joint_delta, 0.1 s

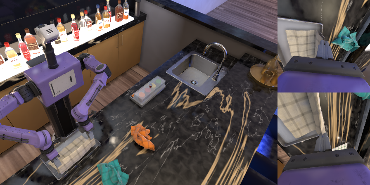R joints 126 70 58 106 66 86 -80, 547 -352 142, 34 0 -94, 94 0 34, 3. L joints 110 -5 76 69 67 92 136, 549 -114 143, 34 0 -94, 94 -1 34, 3. Torso joints 801. Base. Camera 1121 -455 1261, -40 55 -73, 75 65 8

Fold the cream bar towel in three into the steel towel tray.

R512531493541481511509497 L504513502546493500532502 B500500500
